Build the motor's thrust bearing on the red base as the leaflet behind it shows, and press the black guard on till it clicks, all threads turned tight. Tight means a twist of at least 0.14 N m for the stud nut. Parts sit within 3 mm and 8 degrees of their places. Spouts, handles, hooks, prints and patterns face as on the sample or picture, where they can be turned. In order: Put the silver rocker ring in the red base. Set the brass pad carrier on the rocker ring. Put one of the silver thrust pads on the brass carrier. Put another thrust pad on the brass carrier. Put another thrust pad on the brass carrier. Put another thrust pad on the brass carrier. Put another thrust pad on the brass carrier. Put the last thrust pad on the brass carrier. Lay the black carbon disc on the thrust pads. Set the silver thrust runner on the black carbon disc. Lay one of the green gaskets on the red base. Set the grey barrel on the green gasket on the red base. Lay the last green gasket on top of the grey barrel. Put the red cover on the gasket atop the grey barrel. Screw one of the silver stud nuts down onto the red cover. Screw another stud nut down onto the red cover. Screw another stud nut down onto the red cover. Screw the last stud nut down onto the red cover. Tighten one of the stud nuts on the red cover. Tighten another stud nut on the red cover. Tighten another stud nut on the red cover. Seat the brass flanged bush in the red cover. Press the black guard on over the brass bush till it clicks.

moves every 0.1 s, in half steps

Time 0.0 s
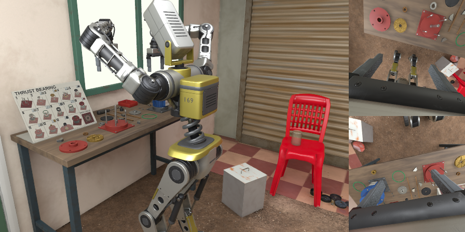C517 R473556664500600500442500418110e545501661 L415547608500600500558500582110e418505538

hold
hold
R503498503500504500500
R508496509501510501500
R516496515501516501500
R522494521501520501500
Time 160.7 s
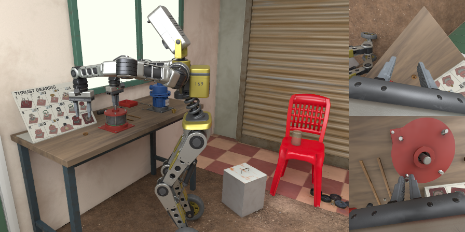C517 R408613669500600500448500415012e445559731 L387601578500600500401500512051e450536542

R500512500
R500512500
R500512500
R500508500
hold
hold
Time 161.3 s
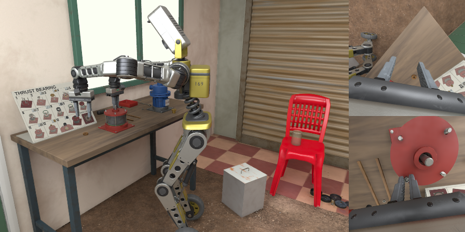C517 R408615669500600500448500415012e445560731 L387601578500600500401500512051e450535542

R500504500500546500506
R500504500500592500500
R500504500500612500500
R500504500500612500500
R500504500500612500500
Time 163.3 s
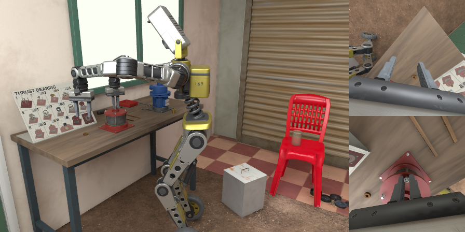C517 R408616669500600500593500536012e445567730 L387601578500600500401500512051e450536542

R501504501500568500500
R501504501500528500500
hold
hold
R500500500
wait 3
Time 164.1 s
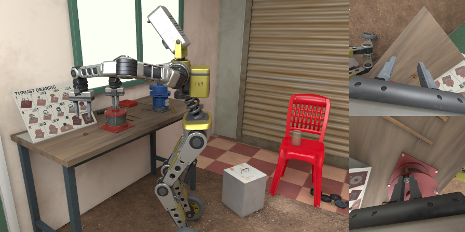C517 R408616669500600500600500506012e446568730 L387601578500600500401500512051e450536542

R500502500500496500510
R501504501500484500508
R501504501500446500500
R499500501500406500500
R500498500500386500500
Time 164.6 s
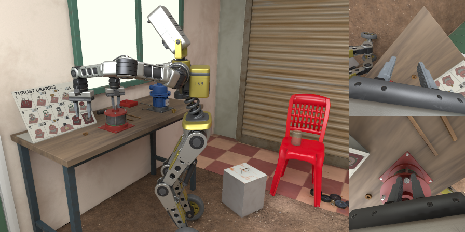C517 R408616669500600500586500551020e446567730 L387601578500600500401500512051e450536542

R500500500500382500500
R500500500500382500500
R500500500500382500500
R500500500500382500500
R500500500500382500500
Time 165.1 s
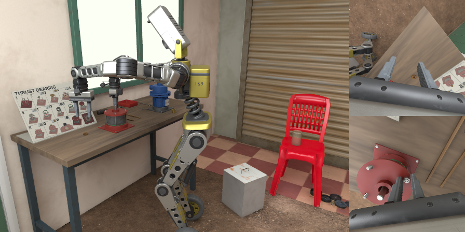C517 R409616669500600500495500600020e445565731 L387601578500600500401500512051e450536542

R500500500500382500500
R500500500500380500500
R500500500500380500500
R500500500500382500500
R500500500500382500500
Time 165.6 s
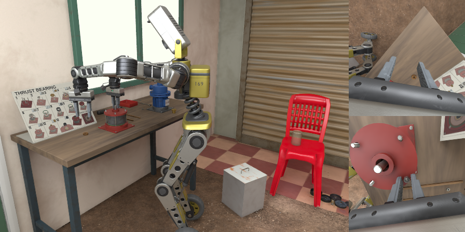C517 R409616669500600500409500542020e445563731 L387601578500600500401500512051e450536542

R500500500500382500500
R500500500500382500500
R500500500500382500500
R500500500500380500500
R500500500500380500500
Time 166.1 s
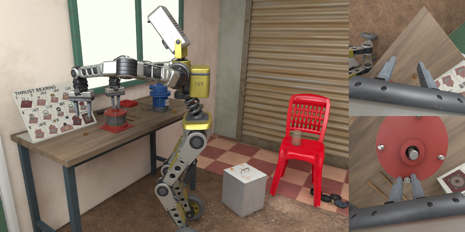C517 R409616669500600500420500440020e445562731 L387601578500600500401500512051e450536542

R500500500500382500500
R499500499500382500500
R500500500500382500500
R500500500500382500500
R500500500500382500500
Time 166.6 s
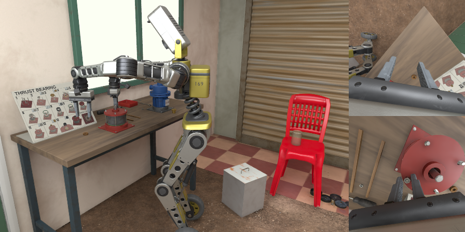C517 R408616669500600500516500401020e445560731 L387601578500600500401500512051e450536542

R500500500500390500500
R500500500500428500500
hold
hold
hold
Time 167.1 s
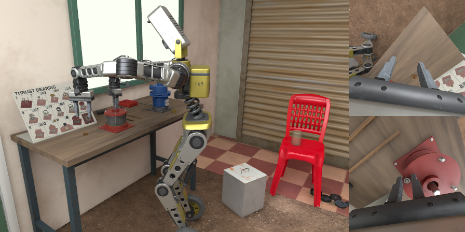C517 R408616669500600500555500416020e445560731 L387601578500600500401500512051e450536542

R500500500500548500489
R500500500500596500500
R500500500500618500500
R500500500500620500500
R500500500500620500500
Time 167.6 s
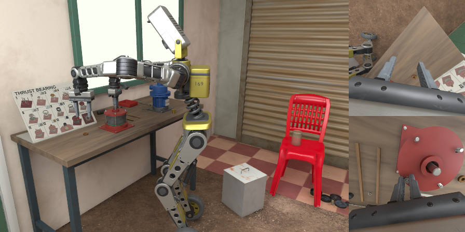C517 R408616669500600500470500404012e445561731 L387601578500600500401500512051e450536542

R500500500500620500500
R500500500500620500500
R500500500500620500500
R500500500500618500500
R501500501500618500500
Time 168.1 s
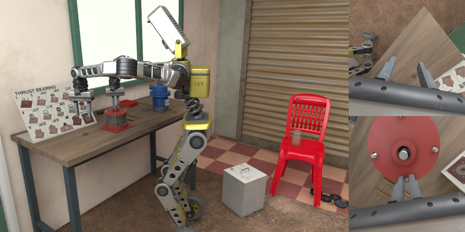C517 R408616669500600500402500482012e445562731 L387601578500600500401500512051e450536542

R501500501500620500500
R501500501500620500500
R501500501500620500500
R501500501500620500500
R501500501500620500500
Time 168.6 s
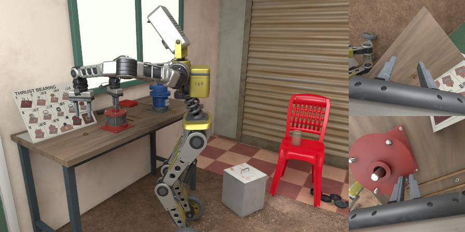C517 R408616669500600500439500579012e445564731 L387601578500600500401500512051e450536542

R501500501500618500500
R501500501500618500500
R501500501499620499500
R501500501499620499500
R501500501500620500500e500502500
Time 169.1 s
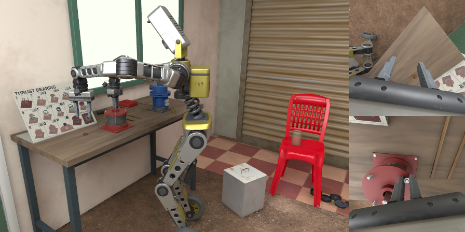C517 R408616669500600500542500591012e446567730 L387601578500600500401500512051e450536542

R501500501500620500500
R501500501500620500500
R500500500500618500500
R500500500500610500500
R500500500500572500500
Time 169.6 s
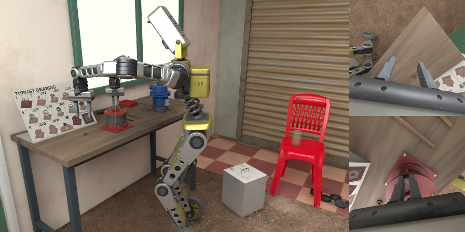C517 R408616669499600500599501511012e446568730 L387601578500600500401500512051e450536542

hold
hold
hold
R500500500500496500510
R500500500500486500508
R500500500500446500500
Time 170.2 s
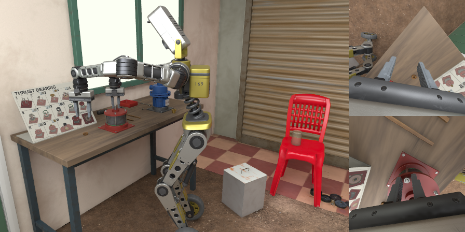C517 R408616669499600500599500510020e446568730 L387601578500600500401500512051e450536542

R500500500500406500500
R500500500500386500500
R500500500500382500500
R501500501501382499500
R500500500500382500500
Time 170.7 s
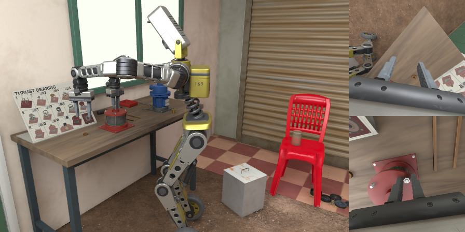C517 R409616669500600500548500588020e445566731 L387601578500600500401500512051e450536542

R499498499500380500500
R500500500500380500500
R500500500500382500500
R500500500500382500500
R500500500500382500500
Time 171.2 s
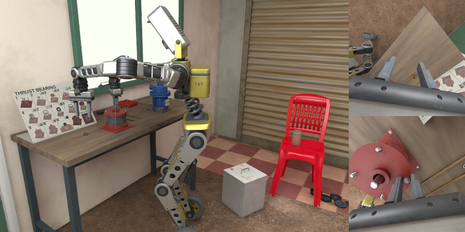C517 R408616669500600500444500583020e445564731 L387601578500600500401500512051e450536542

R500500500500382500500
R500500500500382500500
R500500500500382500500
R500500500500380500500
R500498500500380500500
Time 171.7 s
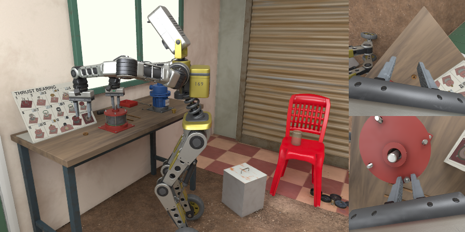C517 R408616669500600500401500490020e445562731 L387601578500600500401500512051e450536542

R500498500500382500500
R500500500500382500500
R500500500500382500500
R500500500500382500500
R500500500500382500500
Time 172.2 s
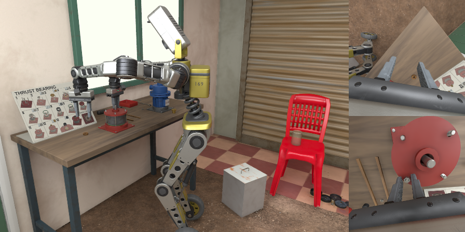C517 R408616669500600500462500407020e445561731 L387601578500600500401500512051e450536542

R500500500500380500500
R500500500500380500500
R500500500500390500500
R500500500500430500500
hold
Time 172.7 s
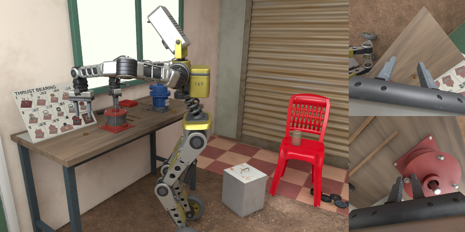C517 R408616669500600500553500415020e445560731 L387601578500600500401500512051e450536542

hold
hold
R500500500500548500489
R500500500500596500500
R500500500501618499500
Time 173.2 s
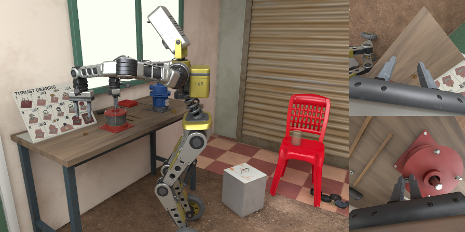C517 R408616669500600500524500403012e445560731 L387601578500600500401500512051e450536542

R500500500501620499500
R500500500500620500500
R500500500500618500497
R500500500500618500497
R500500500500620500497
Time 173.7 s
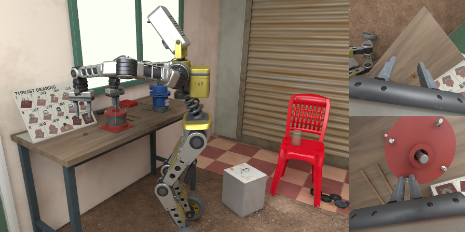C517 R408616669500600500425500433012e445562731 L387601578500600500401500512051e450536542

R500500500500620500497
R500500500500620500497
R501500501500620500497
R501500501500620500497
R501500501500618500505
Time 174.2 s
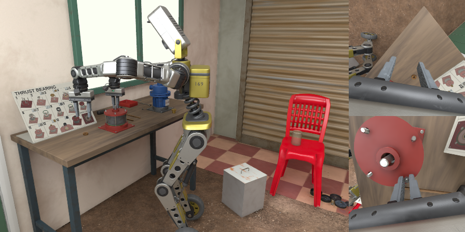C517 R408616669500600500407500536012e445563731 L387601578500600500401500512051e450536542

R501500501500618500500
R501500501500620500500
R501500501500620500500
R501500501500620500500
R501500501501620499500
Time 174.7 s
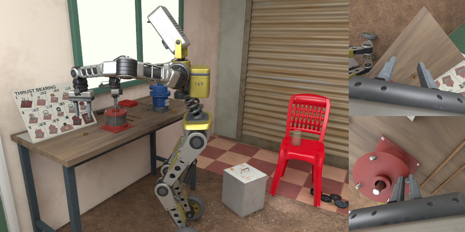C517 R408616669499600500489500599012e445565731 L387601578500600500401500512051e450536542

R501500501501618499500
R501500501500618500500
R501500501500620500500e501502501
R501500501500620500500
R500500500500620500500
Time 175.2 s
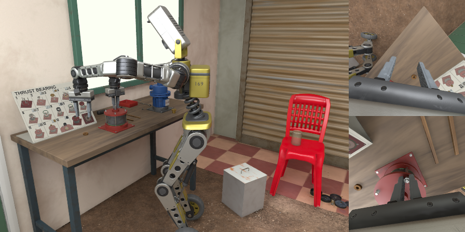C517 R408616669500600500583500556012e446567730 L387601578500600500401500512051e450535542

R500500500500612500500
R500500500500570500500
R500500500500526500500
hold
hold
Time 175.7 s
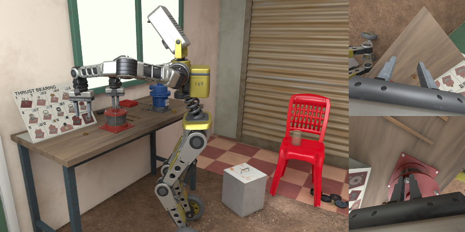C517 R408616669500600500600500506012e446568730 L387601578500600500401500512051e450536542

R500500500500496500510
R500500500500486500508
R500500500500446500500
R500500500500406500500
R500500500500386500500
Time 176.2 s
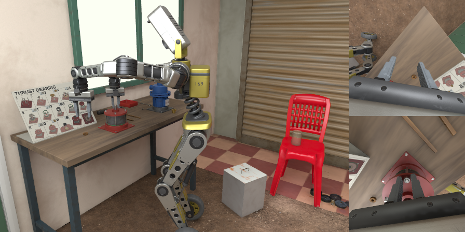C517 R408616669500600500591500542020e446567730 L387601578500600500401500512051e450536542

R500500500500382500500
R501500501500382500500
R500500500500382500500
R500498500500380500500
R500498500500380500500
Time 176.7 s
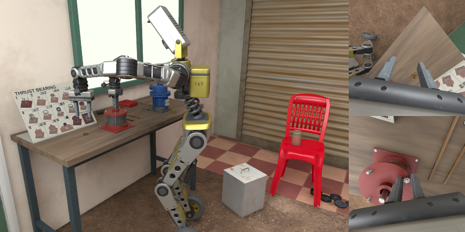C517 R408616669500600500506500600020e445565731 L387601578500600500401500512051e450536542

R500500500500382500500
R500500500500382500500
R500500500500382500500
R500500500500382500500
R500500500500382500500
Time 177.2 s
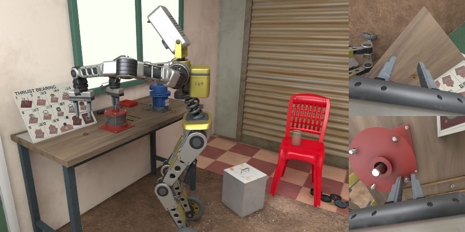C517 R409616669500600500415500552020e445563731 L387601578500600500401500512051e450536542

R500500500500380500500
R500500500500380500500
R500500500500382500500
R500500500500382500500
R500500500500382500500
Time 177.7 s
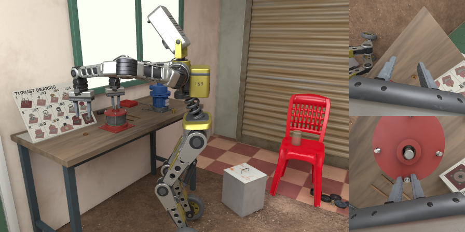C517 R409616669500600500414500449020e445562731 L387601578500600500401500512051e450536542

R500498500500382500500
R500498500500382500500
R500500500500382500500
R500500500500382500500
R500500500500380500500
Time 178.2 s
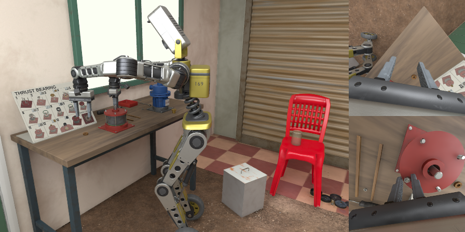C517 R409616669500600500504500400020e445560731 L387601578500600500401500512051e450536542

R500500500500388500500
R500500500500430500500
R500500500500474500500
hold
hold
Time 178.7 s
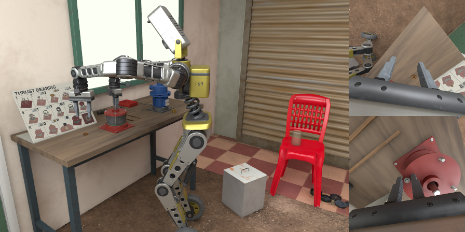C517 R409616669500600500555500417020e445560731 L387601578500600500401500512051e450536542

R500500500500548500489
R500500500500598500500
R500500500500618500500
R499500501500618500500
R499500501500620500500
